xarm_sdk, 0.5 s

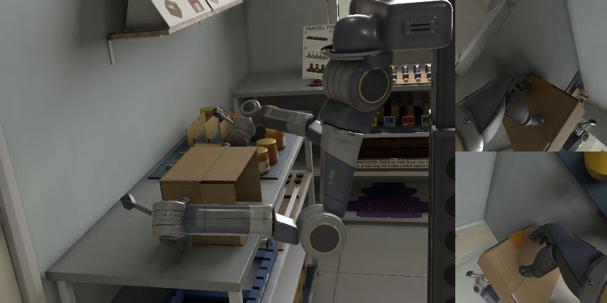R 506 -160 102, 0 100 0, 44 0 -90, 67, tips 15 6 125, 21 88 125, 4 88 125, -13 88 122, -28 90 109. L 505 148 101, 0 -100 0, -43 0 90, 67, tips 15 -6 125, 21 -88 125, 4 -88 125, -12 -89 121, -28 -91 108. Base. Camera 16 1247 668, 29 -90 -33, -96 -27 -11
right.set_servo_cartesian([506.3, -159.9, 101.8, -90.3, -26.1, 0.3])
right.set_gripper_position(595)
right.move_thumb(15.3, 5.8, 124.5)
right.move_index(21.3, 87.9, 125.4)
right.move_middle(3.8, 88.1, 125.2)
right.move_ring(-12.9, 88.3, 121.6)
right.move_little(-27.7, 90.3, 108.8)
left.set_servo_cartesian([504.9, 147.6, 100.9, 90.0, -25.6, -0.1])
left.set_gripper_position(598)
left.move_thumb(15.4, -5.6, 124.7)
left.move_index(20.8, -88.2, 125.5)
left.move_middle(4.1, -87.9, 125.4)
left.move_ring(-12.1, -89.3, 121.1)
left.move_little(-27.5, -90.8, 108.5)
base.move(0.0, 0.0, 0.0)

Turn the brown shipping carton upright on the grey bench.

right.set_servo_cartesian([502.0, -159.1, 109.0, -89.9, -58.6, -0.1])
right.set_gripper_position(592)
right.move_thumb(14.9, 5.4, 124.7)
right.move_index(21.3, 87.9, 125.5)
right.move_middle(3.9, 87.5, 125.5)
right.move_ring(-12.8, 87.8, 121.6)
right.move_little(-27.7, 90.0, 109.3)
left.set_servo_cartesian([501.4, 146.2, 107.5, 90.0, -58.3, -0.1])
left.set_gripper_position(600)
left.move_thumb(15.5, -5.2, 124.7)
left.move_index(20.7, -87.9, 125.4)
left.move_middle(4.1, -87.5, 125.5)
left.move_ring(-12.1, -89.1, 121.1)
base.move(0.0, 0.1, 0.0)
